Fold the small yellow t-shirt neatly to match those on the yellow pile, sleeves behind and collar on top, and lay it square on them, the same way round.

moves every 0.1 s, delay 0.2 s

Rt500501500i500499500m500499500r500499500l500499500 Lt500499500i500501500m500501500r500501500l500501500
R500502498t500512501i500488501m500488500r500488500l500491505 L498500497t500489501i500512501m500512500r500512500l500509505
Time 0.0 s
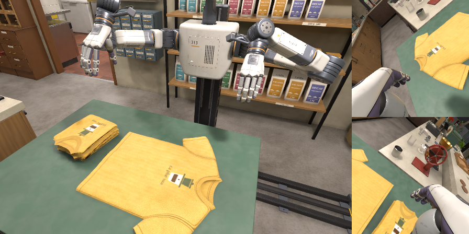C535 R436566423500600500462500407096t515488623i521606624m504606625r487607622l472604602e412562508 L563588417500600500537500593096t515512623i521394624m504394625r488393622l472396602e648575438

R499504494t500511501i500487501l500492504 L495501492i500513501l500508504
R498508488t500515501i500486501m500488500r500489500 L491502485t500485501i500514501m500512500r500512500
R497511483t500513500i500488500m500488500r500489500l501490504 L488503479t500487500i500512500m500512500r500512500l501510504
R497515479t500513500i500488500m500488500r500488500l500487502 L485504473t500487500i500512500m500512500r500512500l500513502
R497517476t500505500i500491500m500488500r500488500 L482506468t500495500i500509500m500512500r500512500
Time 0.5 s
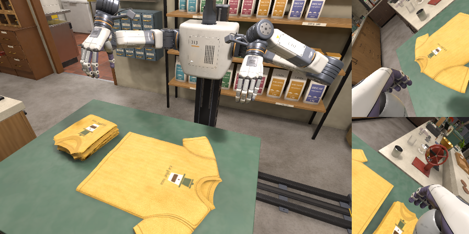C535 R435568420500600500463500407075t515502624i521591626m504593625r488594622l472594607e413563507 L560589413500600500537500593075t515498624i521409626m504407625r488406622l473406607e646575437

R496520473t500505500m500495500r500495500l500497500 L480508465t500495500m500505500r500505500l500503500
R495523471t500499500i500499500m500500499r500496500l500499499 L478510463t500501500i500500499m500501500r500504500l500501500
R495525471t501513499i500494499m500498499 L477511462t500487499i500506499m500502499
R496525472t500503500i500499500m500498500l500498500 L477512462t500497500i500501500m500502500l500502500
R497525473t501513499i500493499m500495500 L478514462t500486499i500508500m500505500e478504490
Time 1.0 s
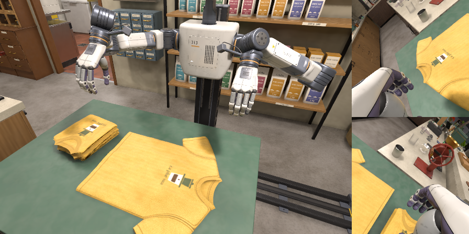C535 R433578406500600500463500407055t515511624i521580626m504582625r488581622l473583609e417566500 L550593395501600501538499593055t515489624i521420625m504418625r488419622l473417610e636579430

R497526474t499497500i500503500m500499500 L479515463t500503500i500498500m500501500
R496527475 L479515464i500498500
R496527476m500501500 L479517464
R496528477 L479518465
R497528477e511507488 L480518466
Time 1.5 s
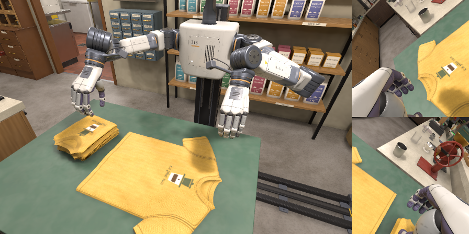C535 R431592392500600500463500407048t515516624i521579625m504579625r488580622l472582609e422571492 L539600375501600501538499593047t515484624i521422625m504421625r488420622l473418609e623581424

R498529478 L480518466
R498528479 L480519467e474501495
R497530480 L480521467
R497530481 L481523468
R498532482 L481526469
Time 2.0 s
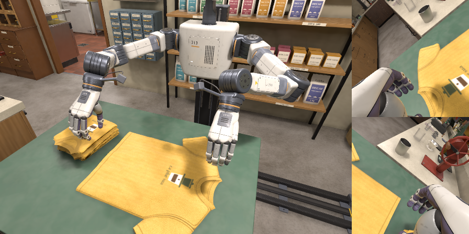C535 R430607380500600500463500407050t515515624i521580625m504579625r488580622l472582609e429576484 L529610357501600501538499593049t515485624i521421625m504421625r488420622l473418609e608584420

R498532483 L482528470
R498533484 L483529472
R498531486 L484529474
R499527488 L486526477
R499524490 L488523481
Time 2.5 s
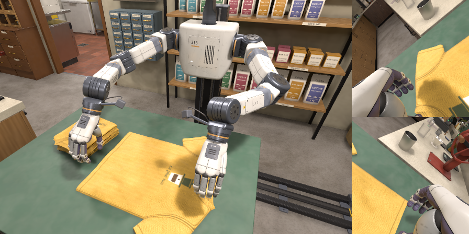C535 R429624371500600500463500407050t515515624i521580625m504579625r488580622l472582609e439582477 L519624341501600501538499593049t515485624i521421625m504421625r488420622l473418609e590586419

R499518492 L490517485
R499513495 L493513489
R500508497 L496508493
hold
hold
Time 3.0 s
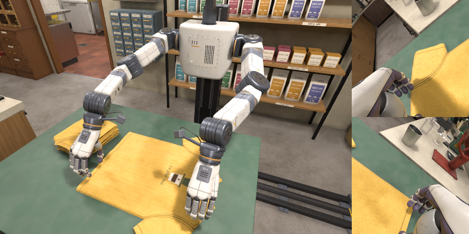C535 R428635367500600500463500407050t515515624i521580625m504579625r488580622l472582609e447584472 L514635333501600500537499593049t515485624i521421625m504421625r488420622l473418609e573586422

hold
hold
R499502500 L500502500
R500504500 L500504500
R500507500 L500507500500500501500
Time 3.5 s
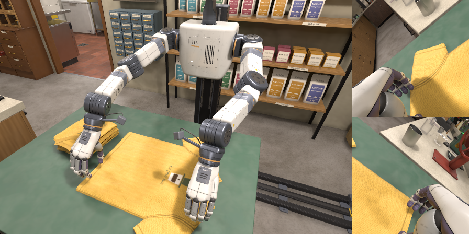C535 R428635367500600500463500407050t515515624i521580625m504579625r488580622l472582609e448585471 L514635332500600500537500593049t515485624i521421625m504421625r488420622l473418609e571585422

R500509500 L500509501
R500510500499500501500 L500510500
R500509500 L500510500499500500500
R500509500 L500509500
R500509500 L501509500
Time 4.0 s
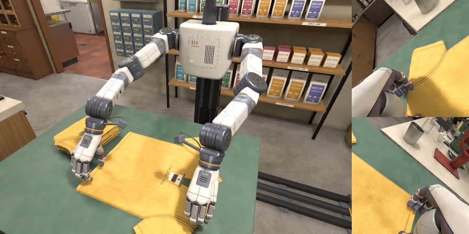C535 R428639367499600499463499407050t515515624i521580625m504579625r488580622l472582609e449586471 L514639332499600500537501593049t515485624i521421625m504421625r488420622l473418609e571587422

R501508500 L500508500
R500506500499500500500 L500506500
hold
hold
L500502500
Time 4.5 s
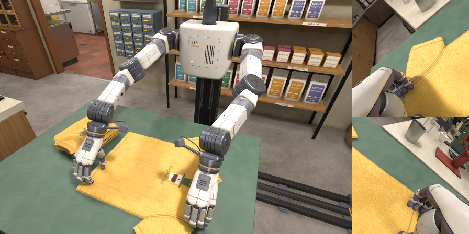C535 R428643367499600498463498407050t515515624i521580625m504579625r488580622l472582609e449589472 L514643332499600499537501593050t515486624i521421625m504421625r488420622l473418609e571589423

hold
Rt500505500i500495500m500496500r500495500l500496500 Lt500495500i500505500m500504500r500505500l500504500
R500502500 L500503500
R500504500m500496500r500495500l500496500 Li500505500m500504500r500505500
Rt500504500i500495500m500496500r500495500l500496500 L500504500t500496500i500505500m500504500r500505500l500504500
Rt500504500m500496500r500495500l500496500 Lt500496500i500505500m500504500r500505500
Ri500496500m500496500r500495500l500496500 Li500505500m500504500r500505500l500504500
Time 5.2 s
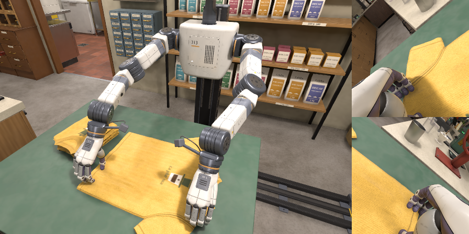C535 R428643367499600498463498407043t515518624i521575625m504576625r488575622l472578609e449589472 L514643332499600499537501593043t515483624i521425625m504425625r488425622l472422609e571589423

Rt500504500i500496500m500496500r500495500l500495500 Lt500496500i500505500m500504500r500505500l500504500
Rt500504500i500496500m500496500r500495500l500495500 Lt500496500i500505500m500504500r500505500l500504500
Rt500504500i500496500m500496500r500495500l500495500 Lt500499500i500505500m500504500r500505500l500504500
Rt500505500i500496500m500496500r500495500l500495500 Lt500501500i500505500m500504500r500505500l500505500
Ri500496500m500496500r500495500l500495500 Li500505500m500504500r500505500l500505500
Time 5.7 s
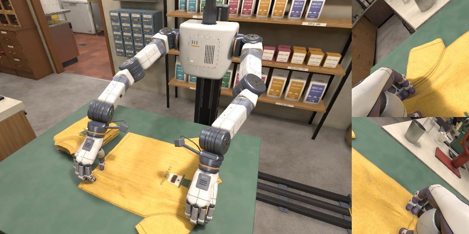C535 R428643367499600498463498407034t515521624i521569625m504570625r488568622l472571609e449589472 L514643332499600499537501593033t515480624i521432625m504431625r488432622l472428609e570589423

Rt500505500i500496500m500496500r500495500l500495500 Li500505500m500504500r500505500l500505500
Rt501505500i500495500m500496500r500494500l500494500 Li500505500m500504500r500505500l500506500
Rt501505500i500495500m500496500r500494500l500494500 Li500506500m500504501r500505500l500506500
Rt500506500i500495500m500496500r500494500l500494500 L500504499500500500500i500506500m500504501r500505500l500506500
Rt500506500i500495500m500496501r500494500l500494500 Li500506500m500504500r500505500l500506500
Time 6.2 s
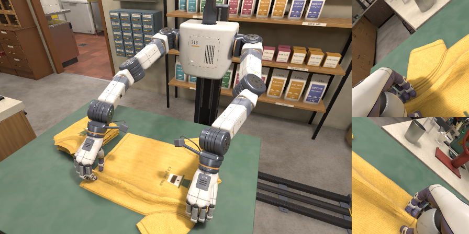C535 R428643367499600498463498407023t515526624i521563625m504564625r488560622l472563609e449589472 L514643332499600499537502593027t515480624i521439626m504437625r488440622l472435610e570589423

Rt500506500i500495500m500496501r500494500l500494500 Li500506500m500505500r500505500l500506500
Rt500506500i500495500m500496500r500494500l500494500 Li500506500m500505500r500506500l500506500
Rt500506500i500494500m500494500r500494499l501494500 Li500507499m500505500r500506500l500506500
Rt500507500i500494500m500495500l501495500 Li500506498m500505500r500506500l501506500
Rt500507500i500494500m500495500 Lm500505500l501505499
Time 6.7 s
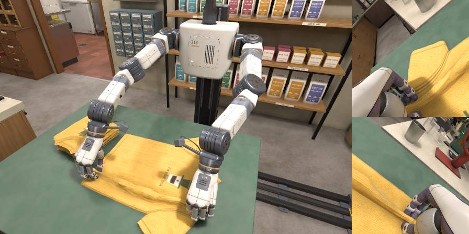C535 R428643367499600498463498407009t515532625i521556626m504557626r487551622l472554610e449589472 L514642332499600498537502593020t515481624i521447626m504444625r488447622l472444610e571589423

Rt500508499i500494498m500494499r500499500 Lm500505500
Rt500509499m500494500 Lm500505500
Rt500506498i500497499m500497499 Lt501487499i500501500m500501499
Rt502523492i499489496m500496497 Lt503470493i499510496m500505497
Rt505539481i497481491m501491494 Lt505456482i498519490m501508494
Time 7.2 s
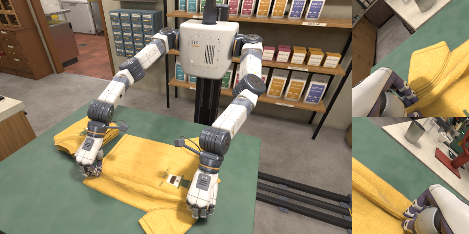C535 R428643367499600498463498407000t515536626i521550625m504550626r487547621l473549610e449589472 L514643332499600499537502593013t515480624i521453624m504452625r488453622l473451609e570589423

Rt507550471i496474486m501488493 Lt505459480i497521488m501511494
Lt505460480m500512495
Lt505461480i497523487m499511495
Lt505460480
Lt505460479m501511494
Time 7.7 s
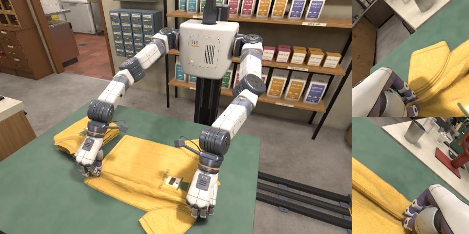C535 R429643367499600498463498407000t515538626i522550626m505550625r487547622l473549610e449589472 L514643332499600499538502593000t516468623i521453625m505454624r488453622l473451609e570590423

Lt505460479
hold
hold
Lt505460478
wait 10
R499502499 L500501499
R499501499 L500500499
R499501500 L500500499
hold
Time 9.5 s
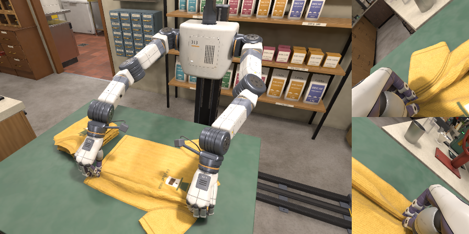C535 R428643367499600498463498407000t515539625i522550626m505550625r487547622l473549610e449589472 L514643332499600499538502593000t516466623i521452625m503455625r488453622l473451609e571589423

hold
hold
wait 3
R500497500 L501497500
R501494500 L502493500499500500500
R502488500499500501500 L503488500498500501500
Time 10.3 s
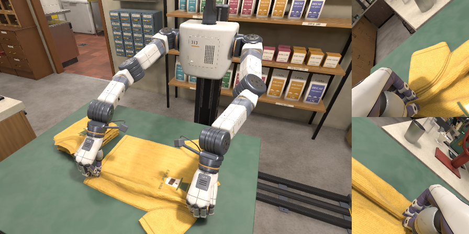C535 R428643367499600498463498407000t515539625i522550626m505550625r487547622l473549610e449589472 L514642332499600499537502593000t516466623i521452625m503455625r488453622l473451609e571589423

R503483500498500501500 L503485500
R504480500e489491506 L503481501498500501500
R503480501498500500500e489491505 L503479501e515493496
R504480501498500501500 L504480500498500501500
R504479500498500501500 L504479500498500501500
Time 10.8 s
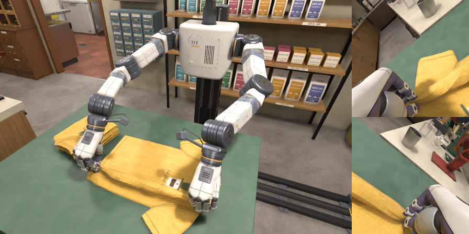C535 R430635367498600496463496407000t515539625i522550626m505550625r487547622l473549610e445587474 L515635332498600495537505593000t516466623i521452625m503455625r488453622l473451609e577589421

R504479500498500501500 L504480500498500501500
R503480500498500500500 L504479500
R503481501498500500500 L504481501499500500500
R503482501 L502482501498500501500
R503486500499500501500 L502487500
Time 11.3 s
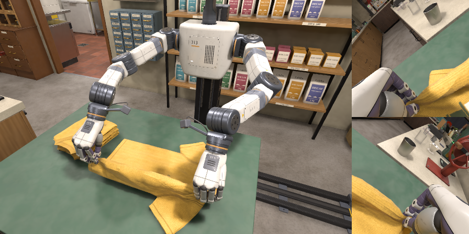C535 R431624367497600492463492408000t515539625i522550626m505550625r487547622l473549610e440583476 L518624332497600493537508593000t516466623i521452625m503455625r488453622l473451609e583586420

R502491500499500501500 L502491499
R501496500 L501495500
hold
L500500500499500500500
hold
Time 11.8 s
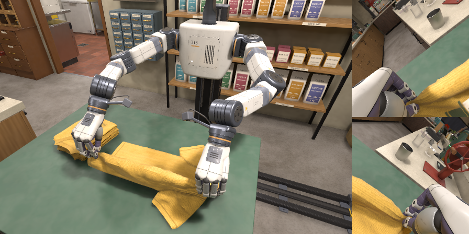C535 R432619367496599490463490408000t515539625i522550626m505550625r487547622l473549610e439581477 L518618332496600491537510592000t516466623i521452625m503455625r488453622l473451609e586584419

hold
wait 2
R500497500 L500497500
R501493500499500500500 L501493500
R502488499498500501500 L502488500499500501500
R503485499498500501500 L503485499498500501500
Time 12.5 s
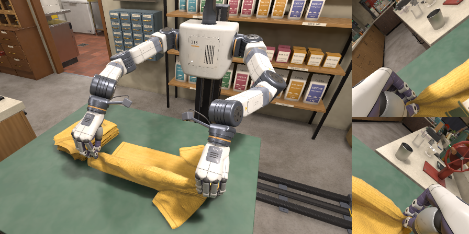C535 R432618367496599491463490408000t515539625i522550626m505550625r487547622l473549610e439581477 L518618332496599490537511592000t516466623i521452625m503455625r488453622l473451609e586584419

R504481499498500501500 L505482499497500501500
R504478499497500501500 L505478499497500501500
R505476499497500501500 L505475498497500501500
R505474499497500501500 L504473498497500501500e507488499
R505473498496500502500e498487501 L505474499497500501500e509488499
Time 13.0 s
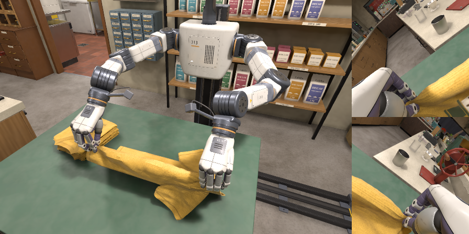C535 R434610366494599486463485408000t515539625i522550626m505550625r487547622l473549610e438579477 L520610332494599486537515592000t516466623i521452625m503455625r488453622l473451609e589582419

R505474499496500502500 L506474499497500502500
R505473499497500501500 L505473499496500502500
R505475499497500501500 L505474498496500501500
R505474498497500501500 L505474498497500501500
R504475499497500502500 L505474498497500501500
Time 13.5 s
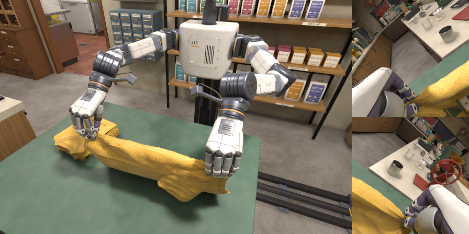C535 R437596365492598480463479409000t515539625i522550626m505550625r487547622l473549610e437573477 L523596331492598480536521591000t516466623i521452625m503455625r488453622l473451609e593576418

R504474498496500502500 L504473498496500502500
R504473498496500502500 L504474498496500502500
R503474497496500501500 L504475496496500502500
R502474495496500501500 L503474495496500501500
R501475493496500502500 L502475493496500501500
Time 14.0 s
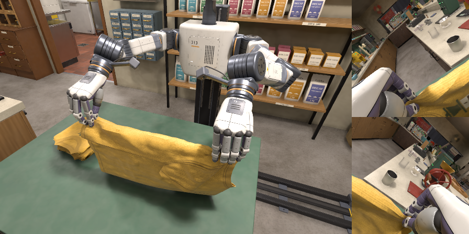C535 R439582364489596474464472411000t515539625i522550626m505550625r487547622l473549610e438567477 L525582330489596474536528589000t516466623i521451625m503455625r488453622l473451609e595571418

R501475493496500502500e507484496 L501475492496500502500
R501475492496500502500 L501475492496500502500
R500474491496500502500 L501474491496500501500
R500476491496500501500 L501476491496500501500
R500478491496500501500 L500478491497500502500
